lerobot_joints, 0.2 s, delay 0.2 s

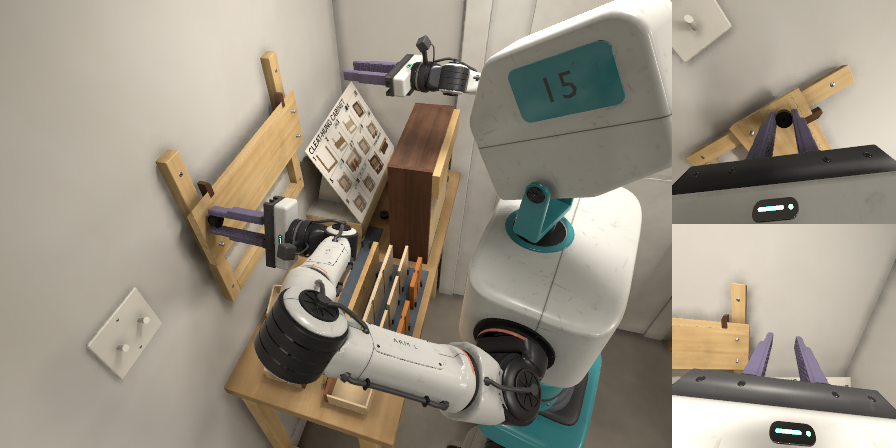R joints 86 75 -59 120 38 -52 57, 602 -339 541, 100 3 -6, 3 -100 0, 40. L joints 136 29 -133 121 25 -82 -171, 617 189 475, 98 20 0, 7 -37 93, 29. Torso joints 392. Base. Camera 49 547 1040, 43 -56 -70, -85 -52 -11
{"right_j1.pos": 85.6, "right_j2.pos": 75.0, "right_j3.pos": -59.0, "right_j4.pos": 120.4, "right_j5.pos": 37.8, "right_j6.pos": -52.2, "right_j7.pos": 57.0, "right_grip.pos": 31, "left_j1.pos": 135.8, "left_j2.pos": 28.7, "left_j3.pos": -132.6, "left_j4.pos": 121.3, "left_j5.pos": 24.5, "left_j6.pos": -81.6, "left_j7.pos": -171.0, "left_grip.pos": 23, "t1.pos": 391.8, "forward.pos": 0.0, "left.pos": 0.0, "turn_left.pos": 0.0}

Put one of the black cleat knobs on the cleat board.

{"right_j1.pos": 85.6, "right_j2.pos": 75.1, "right_j3.pos": -59.0, "right_j4.pos": 120.4, "right_j5.pos": 37.8, "right_j6.pos": -52.2, "right_j7.pos": 57.0, "right_grip.pos": 32, "left_j1.pos": 135.7, "left_j2.pos": 28.6, "left_j3.pos": -132.7, "left_j4.pos": 121.1, "left_j5.pos": 24.4, "left_j6.pos": -81.6, "left_j7.pos": -170.9, "left_grip.pos": 33, "t1.pos": 391.8, "forward.pos": 0.0, "left.pos": 0.0, "turn_left.pos": 0.0}
